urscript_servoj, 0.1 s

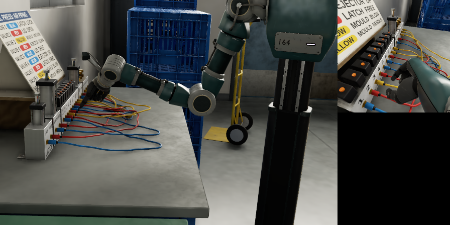R joints 2 17 64 95 -32 -79 98, 181 -712 103, 26 -49 -83, -89 -46 -1, 12, tips 15 27 125, 16 65 125, 6 43 74, -10 41 66, -21 39 60. Torso joints 762. Base. Camera 1324 164 492, -87 -40 -28, -43 90 5
servoj([0.0407, 0.2896, 1.1226, 1.6616, -0.5520, -1.3847, 1.7055])
rq_move(224)
set_thumb([0.015, 0.027, 0.125])
set_index([0.016, 0.065, 0.125])
set_middle([0.006, 0.043, 0.074])
set_ring([-0.010, 0.041, 0.066])
set_little([-0.021, 0.039, 0.060])
set_torso([0.762])
set_base([0.000, 0.000, 0.0000])

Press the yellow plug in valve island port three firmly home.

servoj([0.0285, 0.2981, 1.1380, 1.5932, -0.5453, -1.3158, 1.7381])
rq_move(255)
set_thumb([0.016, 0.037, 0.121])
set_index([0.017, 0.054, 0.122])
set_middle([0.006, 0.043, 0.073])
set_ring([-0.010, 0.041, 0.065])
set_little([-0.021, 0.039, 0.059])
set_base([0.000, 0.000, 0.0001])
